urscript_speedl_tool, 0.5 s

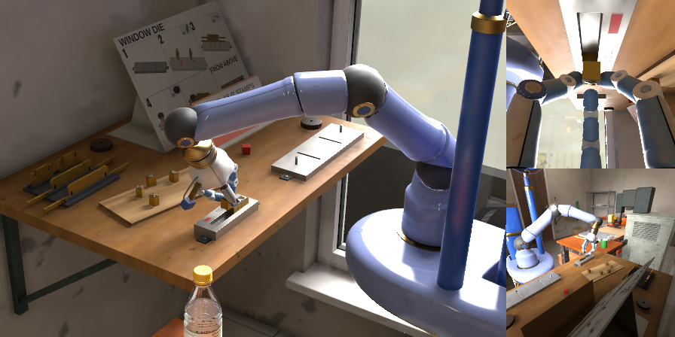R -36 845 1535, 31 82 48, -51 -28 81, 15, tips 0 -17 147, 15 10 147, -10 6 144. Base. Camera 911, 1 45 89, 100 -2 0

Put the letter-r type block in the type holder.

speedl(in_tool([0.005, -0.003, 0.023, -0.03, 0.00, -0.09]), a=5)
rq_move(255)
set_thumb([0.000, 0.000, 0.000])
set_index([0.000, 0.000, 0.000])
set_middle([0.000, 0.000, 0.000])
set_base([0.000, 0.000, 0.000])
